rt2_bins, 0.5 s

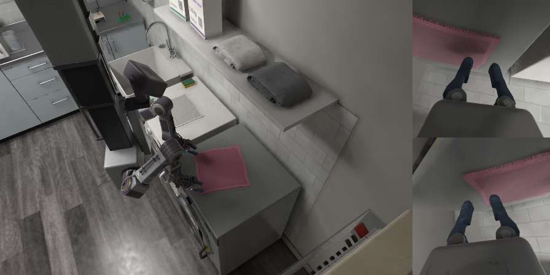R 346 -142 908, 64 -1 -77, 1 100 0, 30. L 351 122 908, 64 -1 -77, 1 100 0, 30. Base. Camera 339 -914 2241, 6 64 -76, 98 -16 -7

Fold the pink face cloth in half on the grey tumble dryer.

0 127 128 101 128 128 128 149 126 127 102 128 128 128 150 128 128 128
